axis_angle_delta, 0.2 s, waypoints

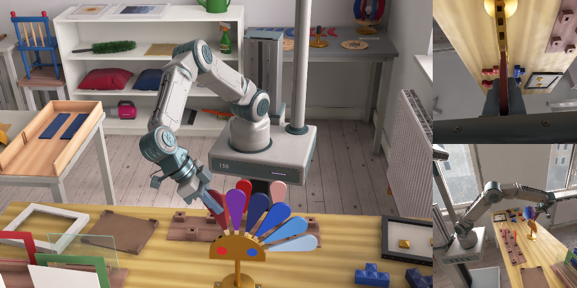R 643 70 278, -11 59 -80, -98 -19 0, 7. Base. Camera 1543 388 1025, -81 -28 -51, -31 95 -4

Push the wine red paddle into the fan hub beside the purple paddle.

position: -0.2 0.4 -1.3; rotation: -0.95 -0.28 0.12 0.2; gripper: 0.0
base: 0.0 0.0 0.0
